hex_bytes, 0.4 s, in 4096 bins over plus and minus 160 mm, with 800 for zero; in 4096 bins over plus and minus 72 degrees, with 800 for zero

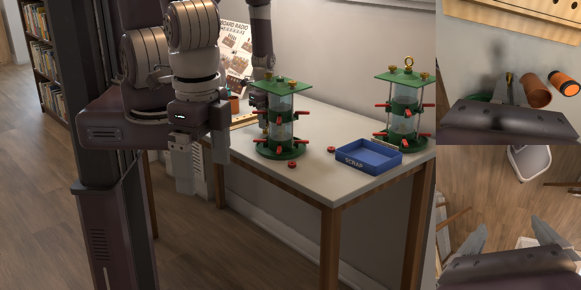R -42 355 678, 0 100 0, 50 0 87, 94. L 122 653 1559, 0 100 0, 84 0 54, 12. Base. Camera 686, -2 42 91, 100 6 0

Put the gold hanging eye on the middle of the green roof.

8008008008008008000007F88037F2800800800FF7800800800
